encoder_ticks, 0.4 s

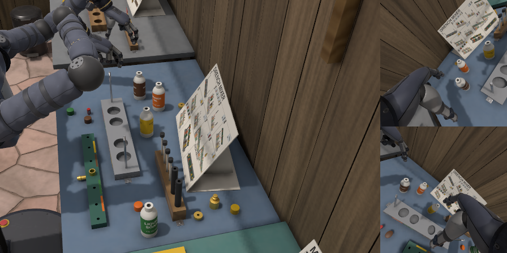R joints 118 7 -85 104 -98 96 -83, 434 79 322, 0 0 -100, 100 0 0, 96, tips 15 -11 123, 24 104 125, 6 105 125, -10 40 66, -21 38 61. L joints 58 56 -22 101 74 -95 3, 542 344 270, -1 0 -100, -91 42 1, 96, tips 15 11 123, 24 -104 125, 6 -105 125, -10 -40 66, -21 -39 60. Torso joints 665. Base. Camera 315 -1221 1129, 26 72 -64, 96 -29 5
3389,2127,1085,3235,935,3144,1100,96,15,-11,123,24,104,125,6,105,125,-10,40,66,-21,38,61,2708,2688,1802,3194,2894,962,2082,96,15,11,123,24,-104,125,6,-105,125,-10,-40,66,-21,-39,60,665,0,0,2048

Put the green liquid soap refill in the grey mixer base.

3366,2272,1065,3365,916,3143,1113,60,15,11,124,24,81,126,6,84,125,-10,40,67,-21,39,60,2692,2611,1747,3133,2832,1028,2038,61,15,-10,124,24,-81,126,6,-84,125,-10,-40,67,-21,-39,59,665,0,0,2048
